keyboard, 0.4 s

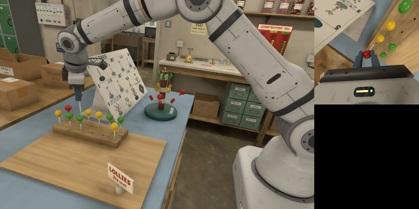R -280 275 633, -16 94 30, 31 34 -89, 23. Base. Camera 421, 3 42 91, 100 -8 0

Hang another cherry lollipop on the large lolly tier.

> d57 r49 w34 k1 e4 l9 x23
